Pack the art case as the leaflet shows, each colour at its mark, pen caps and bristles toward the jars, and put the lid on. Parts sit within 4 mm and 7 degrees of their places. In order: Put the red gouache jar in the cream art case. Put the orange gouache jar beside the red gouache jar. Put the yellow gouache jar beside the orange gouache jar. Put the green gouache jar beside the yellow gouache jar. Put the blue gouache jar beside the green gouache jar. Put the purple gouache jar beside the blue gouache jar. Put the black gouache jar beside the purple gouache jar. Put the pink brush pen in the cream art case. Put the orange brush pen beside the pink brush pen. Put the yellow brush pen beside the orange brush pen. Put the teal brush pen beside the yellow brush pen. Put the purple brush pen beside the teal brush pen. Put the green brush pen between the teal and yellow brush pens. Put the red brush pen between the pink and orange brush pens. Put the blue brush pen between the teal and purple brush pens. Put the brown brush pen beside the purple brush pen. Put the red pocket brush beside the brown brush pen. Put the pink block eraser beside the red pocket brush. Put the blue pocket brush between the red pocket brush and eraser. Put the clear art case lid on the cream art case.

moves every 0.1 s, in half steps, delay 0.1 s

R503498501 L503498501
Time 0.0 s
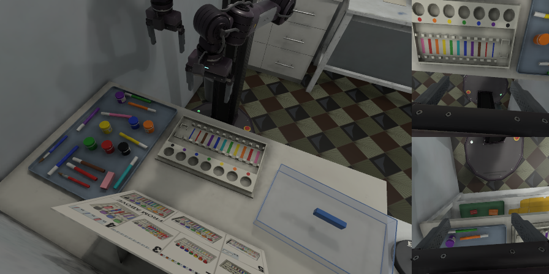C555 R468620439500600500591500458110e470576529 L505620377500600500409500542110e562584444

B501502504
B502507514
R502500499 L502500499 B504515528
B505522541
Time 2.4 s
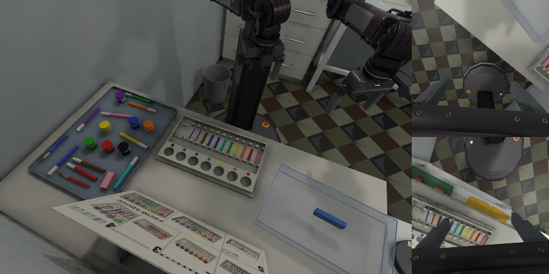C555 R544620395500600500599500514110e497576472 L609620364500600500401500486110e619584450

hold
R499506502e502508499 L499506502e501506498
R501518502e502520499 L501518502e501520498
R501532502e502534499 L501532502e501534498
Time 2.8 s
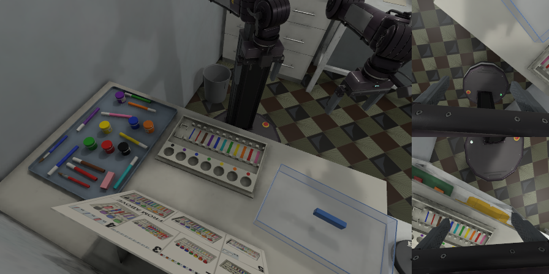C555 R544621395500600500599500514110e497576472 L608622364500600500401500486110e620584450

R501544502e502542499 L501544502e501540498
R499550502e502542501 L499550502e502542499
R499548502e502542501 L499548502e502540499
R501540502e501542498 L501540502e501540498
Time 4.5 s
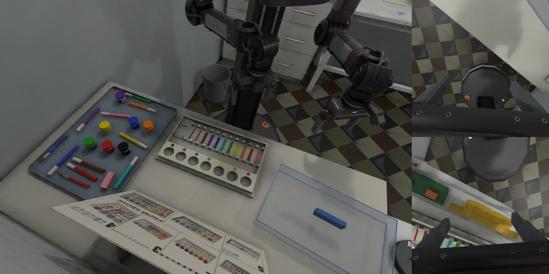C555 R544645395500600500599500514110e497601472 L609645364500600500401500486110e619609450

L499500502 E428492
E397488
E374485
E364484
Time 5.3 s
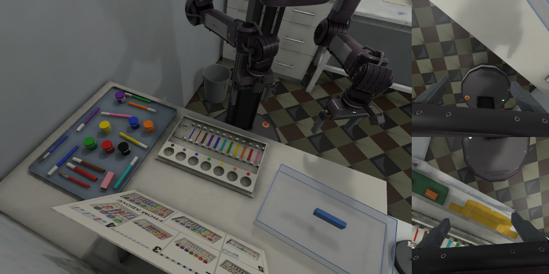C555 R544645395500600500599500514110e497601472 L609646364500600500401500486110e620609450

hold
hold
hold
hold
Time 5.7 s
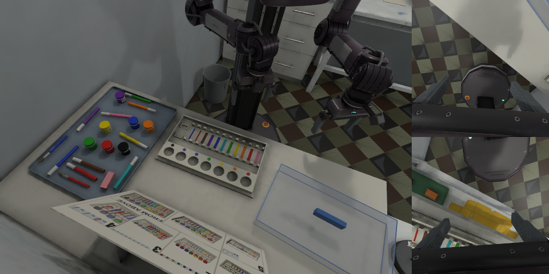C555 R544645395500600500599500514110e497601472 L609646364500600500401500486110e620609450

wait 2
R492498491497502500460
R480498475493504498460
R466498453489506497460
R448496434485508498500
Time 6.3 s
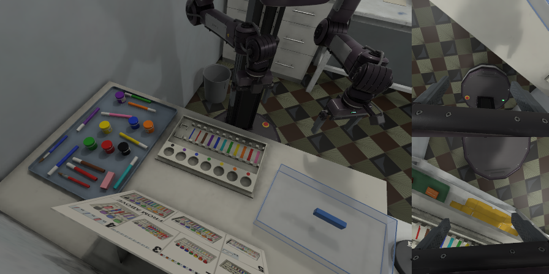C555 R542645392501600498599500513110e498601472 L609646364500600500401500486110e620609450

R429494421480510499500
R412494415479512500460
R401494423479512503460
R392494431480512505468
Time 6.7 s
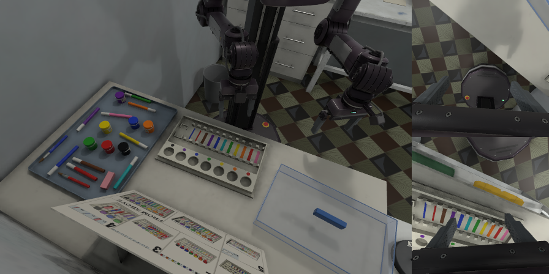C555 R526645375502599485600499505079e509603472 L609646364500600500401500486110e620609450

R384496443485514508500
R379498453491514508500
R376500464495514507500
R374502476500516508500
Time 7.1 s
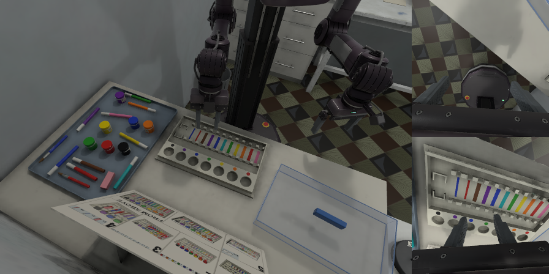C555 R501644362496597475600503496047e521607464 L609646364500600500401500486110e620609450

R373502496500518508500
R372502513501518507500
R376502523503520506500
R377502522504522504500
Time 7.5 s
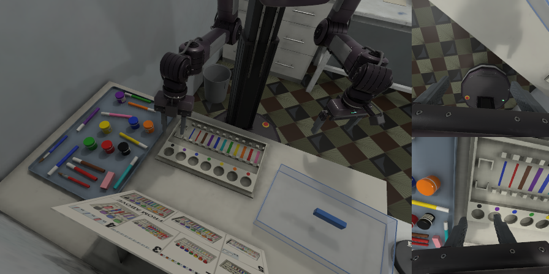C555 R474645361489597476598507483047e523609452 L608646364500600500401500486110e620609451

R379506512506520500500
R377508501509520495500
R380510487513520491500
R385512477518518487500
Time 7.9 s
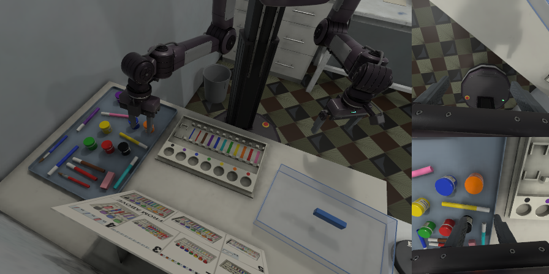C555 R447647363487598483595507469047e515610438 L609646364500600500401500486110e620609451

R398510476518516484500
R415508480515512487500
R443504487510508491500
R466498493506506495500
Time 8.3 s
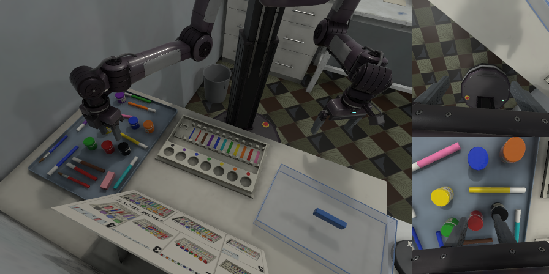C555 R424651358498600497591501458047e493603420 L608646364500600500401500486110e620609451

R487496498
R499498501
R501498501
hold
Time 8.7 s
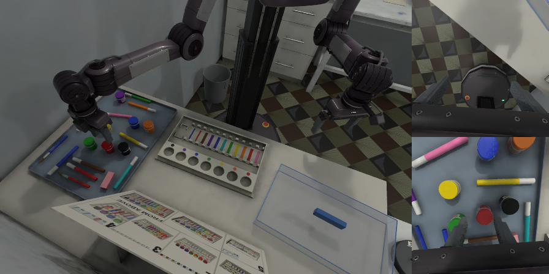C555 R419651357500600500590500456047e488599416 L609646364500600500401500486110e620609451

hold
hold
hold
R503496503
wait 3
R503498500
R504500496
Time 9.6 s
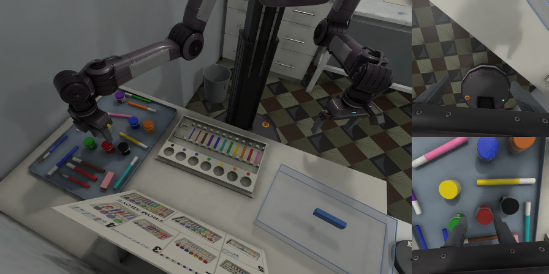C555 R419651357500600500590500456047e488599417 L608646364500600500401500486110e620609451

R506506495
R506514495
R506522495
R503526494
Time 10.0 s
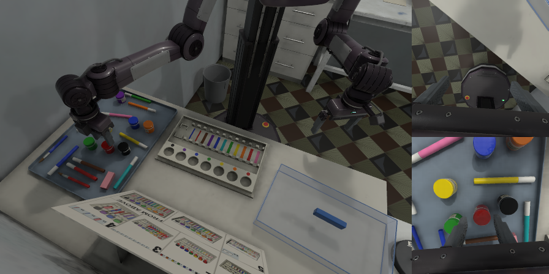C555 R420654355500600500590500456047e488599416 L609646364500600500401500486110e620609451

R501526499
R501522501
R503516503
R503510503500500500460
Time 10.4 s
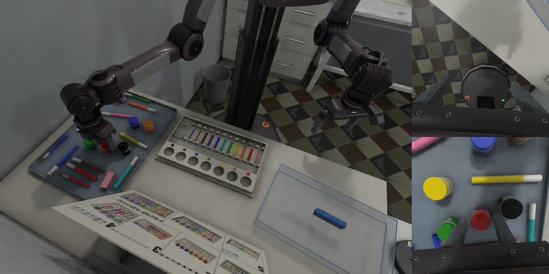C555 R420659354500600500590500456047e488599415 L608646364500600500401500486110e620609451

R503502503500500500460
R501498501500500500460
hold
R501498501500500500465
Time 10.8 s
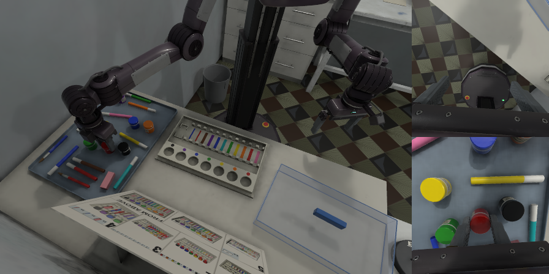C555 R420661354500600500590500456034e488599415 L608646364500600500401500486110e620609451

hold
R501496501
R501490501
R501482501
R503472503
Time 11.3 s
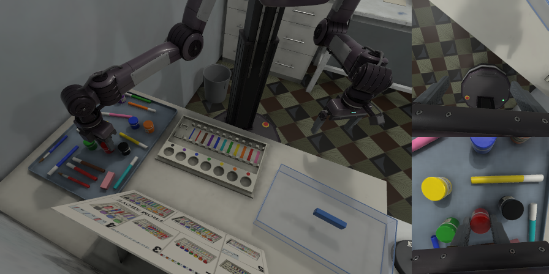C555 R420660354500600500590500456034e487598415 L608646364500600500401500486110e620609451

R506460503
R514454501500496500500
R529454496500488500500
R552464489500480500500
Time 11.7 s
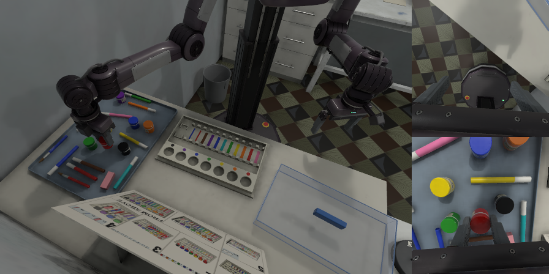C555 R422651354500600500591500458034e488599416 L608646364500600500401500486110e620609451

R573476483500472500500
R595488477500462500500
R612494475500454500500
R619498474500452500500
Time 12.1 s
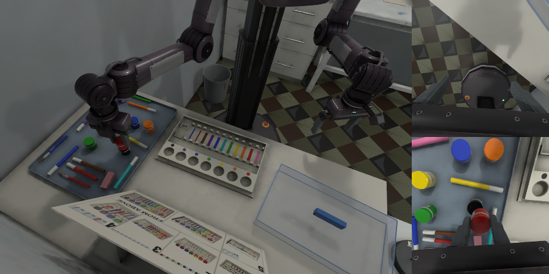C555 R440647349500600500598500482034e496603418 L609646364500600500401500486110e620609451

R619498471500454500500
R619498471500454497500
R619498471500452497500
R619498471500452500500
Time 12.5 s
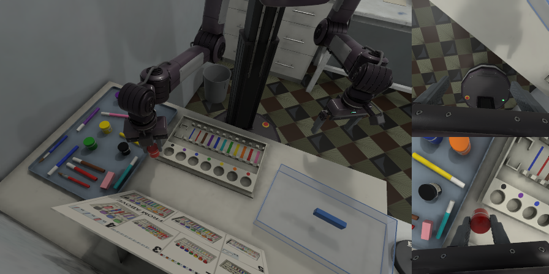C555 R466647342500600500598500518034e506606421 L609646364500600500401500486110e620609451

R619498471500452500500e524504503
R619498471499452499500
R618498472499454499500
R619498471499454499500
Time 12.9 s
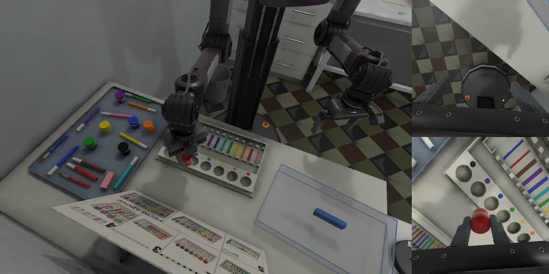C555 R492647335500600500585500553034e513607422 L609646364500600500401500486110e620609451

R619498471500452500500
R618498472500452500500
R615498472499454499500
R602496476499460499500
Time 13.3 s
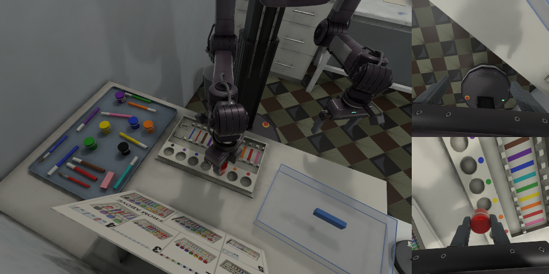C555 R518647328500600500560500580034e518606418 L609646364500600500401500486110e620609451

R585496480500466500500
R559498488500476500500
R537498493499486499500
R517498498
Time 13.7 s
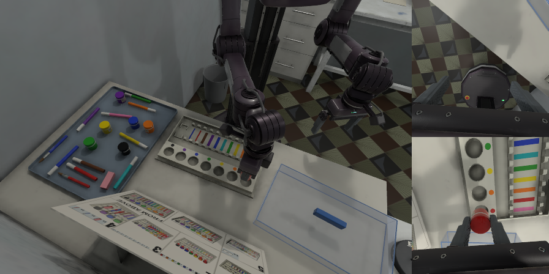C555 R535647324499600500541500591034e522604413 L609646364500600500401500486110e620609451

hold
hold
hold
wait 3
R500504503
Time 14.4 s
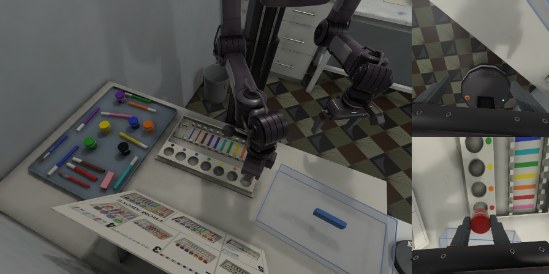C555 R536647324500600500540500592034e523604412 L609646364500600500401500486110e620609451

R500510503
R498520504
R500528503
R500534503
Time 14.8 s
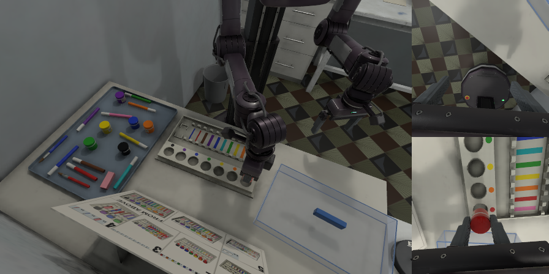C555 R536651324500600500540500592034e523604413 L609646364500600500401500486110e620609451

R500534503
R500530503
R500522503
R500514503
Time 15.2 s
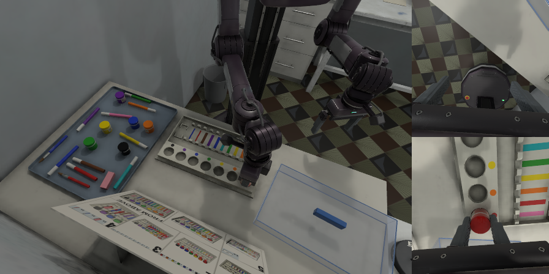C555 R536658324500600500540500592034e521604413 L609646364500600500401500486110e620609451

R501508501500500500514
R501502501500500500511
hold
hold
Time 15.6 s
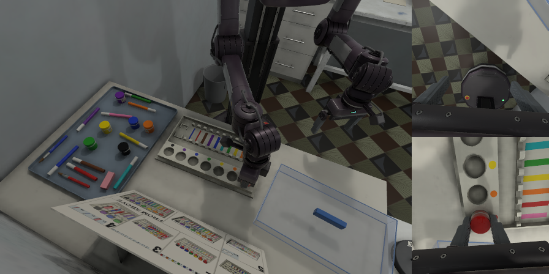C555 R536660324500600500540500592034e521604413 L609646364500600500401500486110e620609451

hold
hold
R500496503
R500492503
R501486501
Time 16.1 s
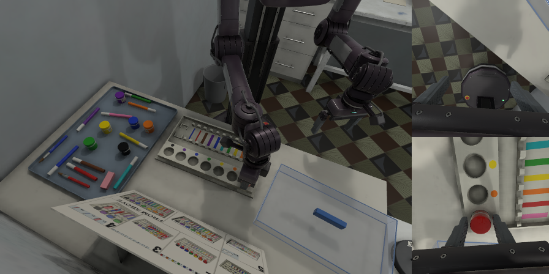C555 R536660324500600500540500592045e521604413 L609646364500600500401500486110e620609451

R501478501
R497470503
R485466511500502500500
R471468521500506500505
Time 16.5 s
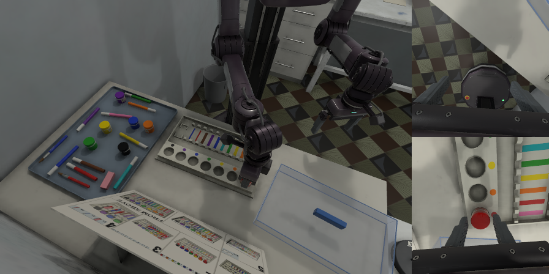C555 R535656324500600500540500592045e521604413 L609646364500600500401500486110e620609451

R447478537500512500500
R424486550500516500500
R405494562501518501500
R396498567501520501500
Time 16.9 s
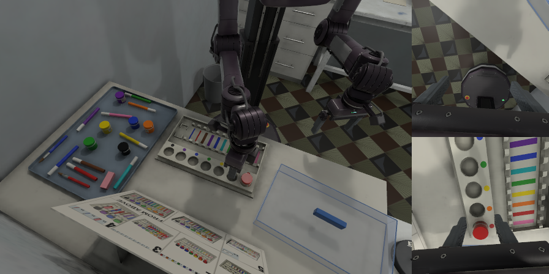C555 R524650331500600499547500588050e520607421 L609646364500600500401500486110e620609451

R393500569500522500500
R393498569500522500500
R390498566501522501500
R388500563501522501503
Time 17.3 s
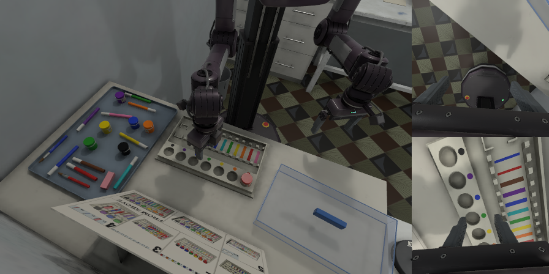C555 R500650346501600499561500579050e520610433 L608646364500600500401500486110e619609451

R388500561500522500500
R389498562500522500500
R392498565501522501500
R396498567501522501503
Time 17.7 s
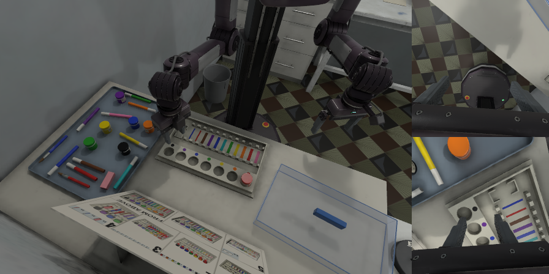C555 R475650360501600500573500568050e520610437 L608646364500600500401500486110e619609451

R410498562501520501494
R429500556499516501500
R454500541499512501500
R475500526501506501504
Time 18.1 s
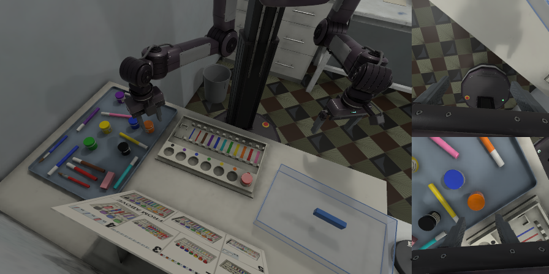C555 R455651374501600500583500556053e518610436 L608646364500600500401500486110e620609451

R489500512501502501500
hold
hold
hold
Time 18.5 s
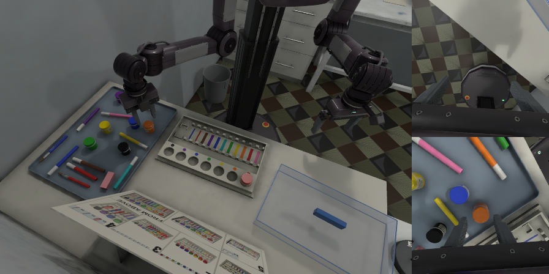C555 R451651377500600500584500554047e517610437 L609646364500600500401500486110e620609451

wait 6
R504502502
R504508502
R503520503
R501528501
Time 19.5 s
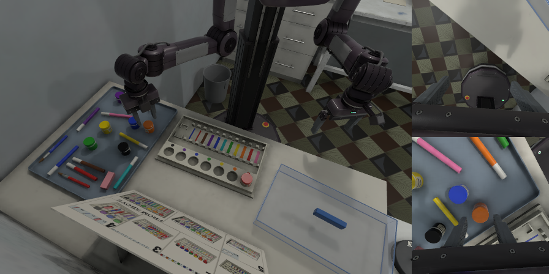C555 R452652377500600500584500554047e517610437 L608646364500600500401500486110e620609451

R501530501
R501528501
R501520501
R501512501500500500460
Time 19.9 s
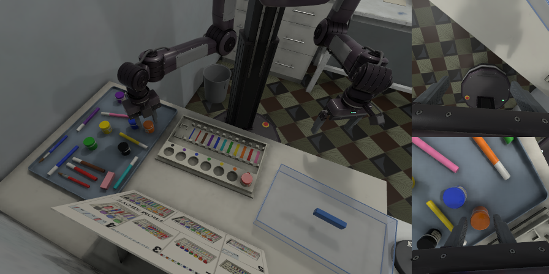C555 R452659377500600500584500554047e517610439 L608646364500600500401500486110e620609451

R501504501500500500460
R501500501500500500460
R503498503500500500460
hold
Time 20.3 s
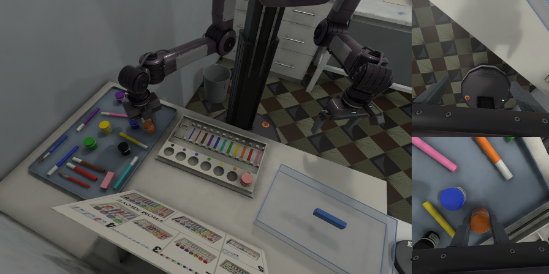C555 R452661377500600500584500554034e517610439 L608646364500600500401500486110e620609451

hold
hold
R501492501
R501482501
R501468501
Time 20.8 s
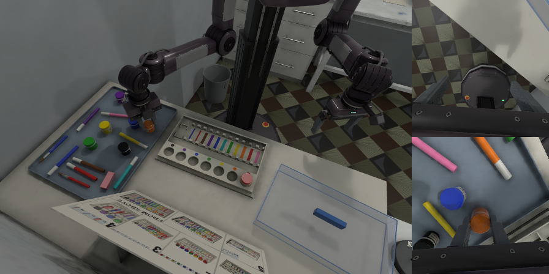C555 R452660377500600500584499554033e517610439 L608646364500600500401500486110e620609451

R503456500
R515452489500496500500
R530454476500492500500
R553466460500488500500
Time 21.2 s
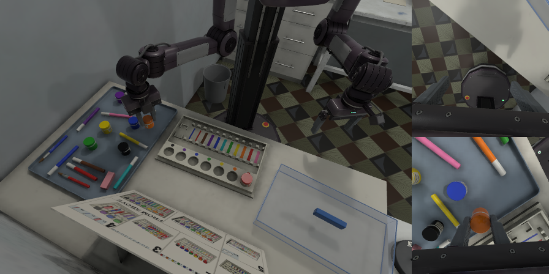C555 R454651375500600500583500556033e518610437 L608646364500600500401500486110e620609451

R575480446500482500500
R594490437500478500500
R607496436499476499500
R612500437499476499500
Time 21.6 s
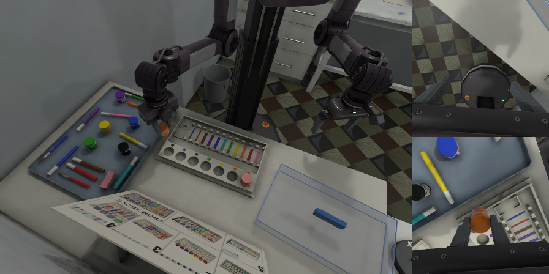C555 R471647362500600501574500567033e519610436 L609646364500600500401500486110e620609451

R614500438499474499500
R612498437499474499500
R613496434499476499500
R611496432500476500500
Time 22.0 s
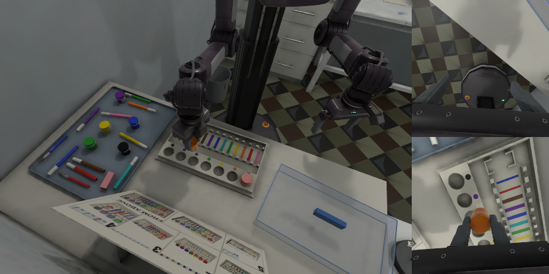C555 R496647347500600500560500580033e520609433 L608646364500600500401500486110e620609451

R608498432500474500500
R597498437497476500500
R582496448497482500500
R557496465499488499500
